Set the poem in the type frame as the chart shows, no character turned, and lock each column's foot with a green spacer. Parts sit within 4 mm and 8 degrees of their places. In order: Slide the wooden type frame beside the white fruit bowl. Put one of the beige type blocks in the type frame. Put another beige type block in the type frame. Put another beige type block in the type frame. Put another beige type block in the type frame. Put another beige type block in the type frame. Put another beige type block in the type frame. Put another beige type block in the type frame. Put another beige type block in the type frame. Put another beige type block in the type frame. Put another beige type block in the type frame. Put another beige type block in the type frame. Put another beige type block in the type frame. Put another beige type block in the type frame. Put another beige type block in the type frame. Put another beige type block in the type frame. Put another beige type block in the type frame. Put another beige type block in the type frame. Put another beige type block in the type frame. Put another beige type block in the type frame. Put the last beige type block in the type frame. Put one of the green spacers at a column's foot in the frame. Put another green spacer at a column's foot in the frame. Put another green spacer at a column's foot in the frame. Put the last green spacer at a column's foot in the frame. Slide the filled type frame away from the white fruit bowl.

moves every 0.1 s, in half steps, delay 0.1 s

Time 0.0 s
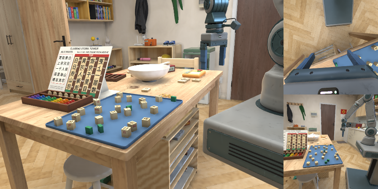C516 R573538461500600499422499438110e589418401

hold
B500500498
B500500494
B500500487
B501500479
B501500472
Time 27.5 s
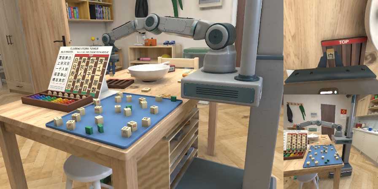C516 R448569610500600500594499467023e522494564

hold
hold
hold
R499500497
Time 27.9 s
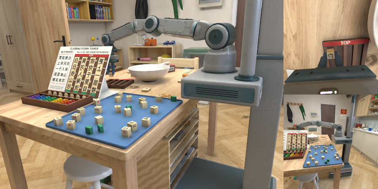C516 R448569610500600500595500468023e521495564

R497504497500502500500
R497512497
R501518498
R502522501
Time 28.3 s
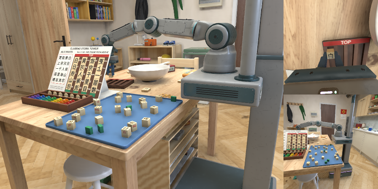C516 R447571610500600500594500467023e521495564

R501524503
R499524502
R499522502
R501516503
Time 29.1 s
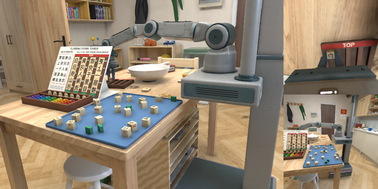C516 R448578610500600500594500467023e521500564

R501500503500500500510
R501500503500500500508
R502496501
R499476497
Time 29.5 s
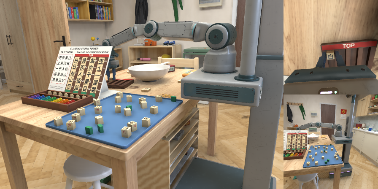C516 R448578611500600500594500467031e521501564

R501456496
R510454484
R523462472500500500507
R539478450
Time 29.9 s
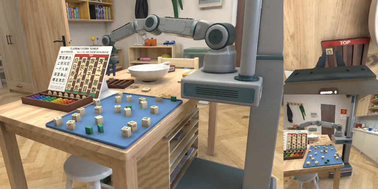C516 R449570609500600500594500467035e522493565

R552492434500502500500
R566498413
R574500397
R575500387498502499500
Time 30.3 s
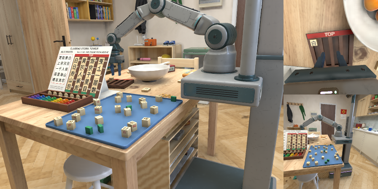C516 R461568594499600501594501466038e530470562

R574500384
R571500381498502499500
R566500377498502499500
R560502377
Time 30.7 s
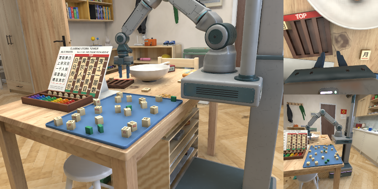C516 R476568570499600501593501464038e537450553

R556502376499502497500
R553500372
R549500371498502499500
R543500371498502499500
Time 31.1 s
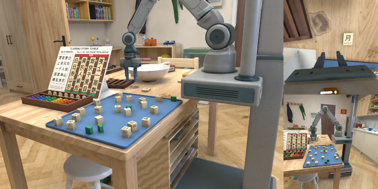C516 R489568541499600501593501463038e540438536

R536500371498502499500
R531500367
R529500366498502499500
R523500366
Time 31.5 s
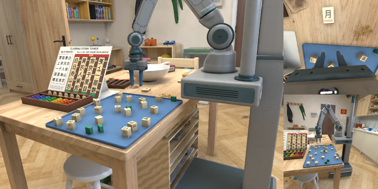C516 R496568517500600500592501462038e540434524

R517500366498502499500
R511500364500502500500
R507500364500502500500
R503500363498502499500
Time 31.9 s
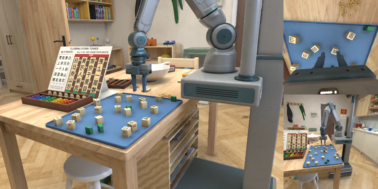C516 R499568489499600501592501460038e539432507

R498500365498502499500
R491500365
R488500364500502500500
R483500364
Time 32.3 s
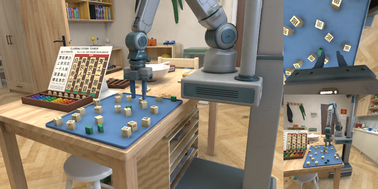C516 R499568460500600501591500459038e537435491

R480500367498502499500
R476502368498502499500
R471502368
R470506378499502502500
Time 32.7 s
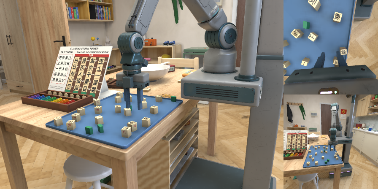C516 R494569432500600500591500458038e534442476

R470512394e488550434
R476516419e489546447
R483516443498502499500e490538464
R489512471
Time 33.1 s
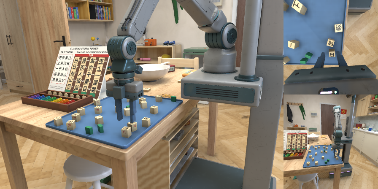C516 R489571412500600501590500457038e531452462

hold
hold
hold
hold
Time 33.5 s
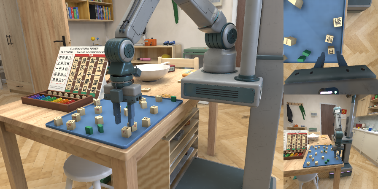C516 R488572409500600500590500456038e530455460

R502516501
R506530500
R506536500
R503530499
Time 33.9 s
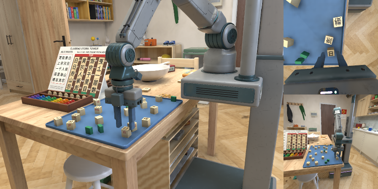C516 R489577409500600500590500456038e529457459

R500518500
hold
hold
hold
hold
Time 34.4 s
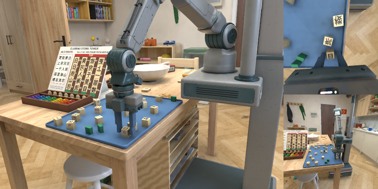C516 R489580409500600500590500456038e528459458

R499500502500500500478
hold
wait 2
R502496501
R500478500
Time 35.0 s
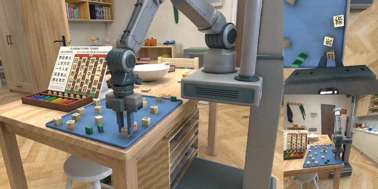C516 R489580410500600500590500456023e528459458

R500458500500500500490
R502448507
R505448517
R508456537
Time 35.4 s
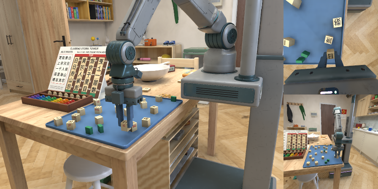C516 R489573410500600500590500456023e530454460

R510468559502498501500
R513484588
R515494610500498500500
R518498628
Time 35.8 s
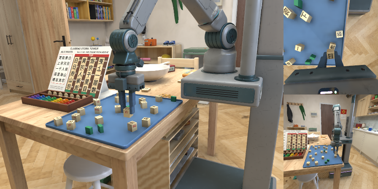C516 R491566424500600500590501457023e534443472

R519500635500498500500
R516500638
R514500637501498498500
R512500638501496498500
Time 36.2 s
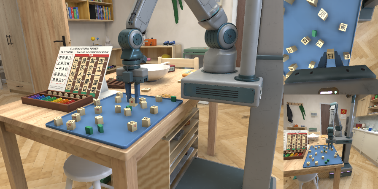C516 R494566453499600500591500458023e537436487

R509500639
R505498640502498501500
R503500639502498501500
R499500638
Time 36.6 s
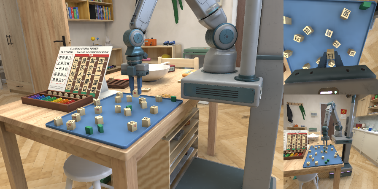C516 R496566481500600500592500460023e539432504

R496500639501498498500
R494500640
R490500639502498501500
R484500639502498501500
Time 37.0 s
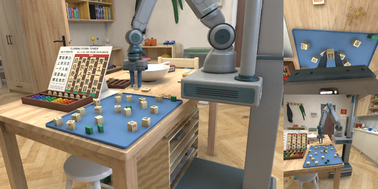C516 R495566507501600499592499461023e540432516

R478498637502498501500
R474500637502498501500
R468500635502498501500
R461500632500498500500e496532564
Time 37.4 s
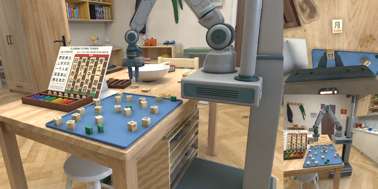C516 R490566535500600500593500463023e542435532

R455500630500496500500
R449500628
R442498626502498501500
R433498620502498501500
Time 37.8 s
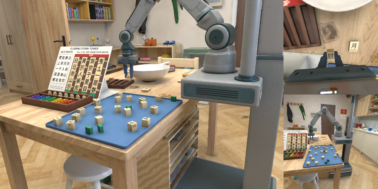C516 R479566566500600499594500465023e539447550

R424500615
R417502610502498501500
R412504602
R411506587502498501500
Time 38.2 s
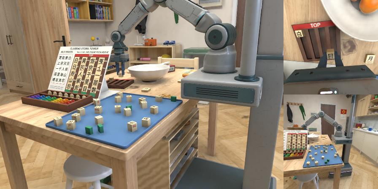C516 R463566590501600500594499467023e531465560

R417510572
R435512551
R454512532
R476508515
